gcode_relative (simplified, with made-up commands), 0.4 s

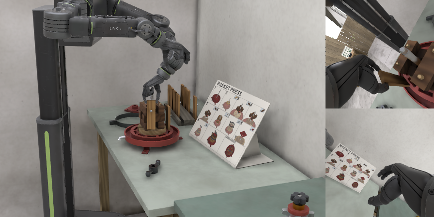R 492 -330 450, 20 19 -96, 89 38 26, 59, tips 12 4 105, 20 75 105, 6 75 106, -9 34 55, -18 33 50. L 364 -92 227, 3 -21 -98, 99 15 0, 21, tips 13 -16 105, 13 -61 105, 5 -38 53, -9 -35 48, -18 -35 43. Base. Camera 625 -2110 847, -10 95 -31, 99 11 1

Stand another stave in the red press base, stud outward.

T1 G91 G1 X0.0 Y0.3 Z0.1 A0.0 B0.0 C0.0 S58.8
T2 G91 G1 X0.2 Y1.9 Z-14.1 A-0.1 B0.0 C-0.8 S6.2
